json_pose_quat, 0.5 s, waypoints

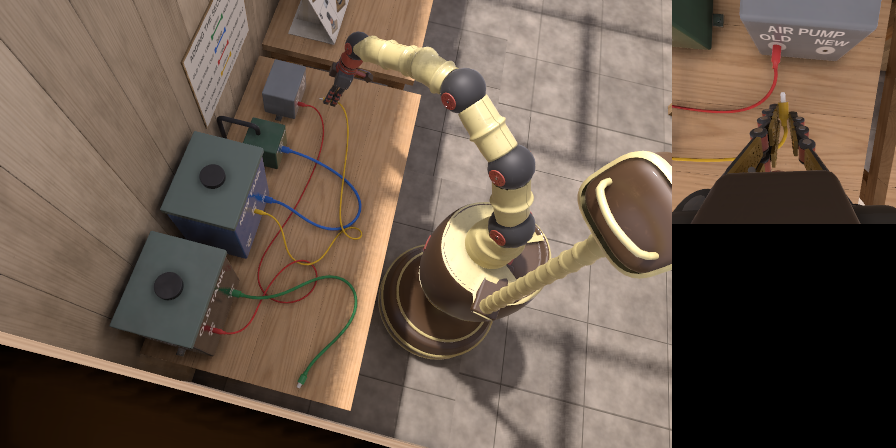R 736 -267 94, 24 10 -97, 33 -94 -2, 13. Base. Camera 347 668 1454, 11 -35 -93, -90 -43 5
{"arm": {"position": [0.736, -0.267, 0.094], "rotation": [0.030, -0.978, -0.165, -0.128], "gripper": 0.013}, "base": [0.000, 0.000, 0.000]}

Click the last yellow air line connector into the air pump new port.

{"arm": {"position": [0.786, -0.314, 0.067], "rotation": [0.006, -0.992, -0.101, -0.080], "gripper": 0.000}}
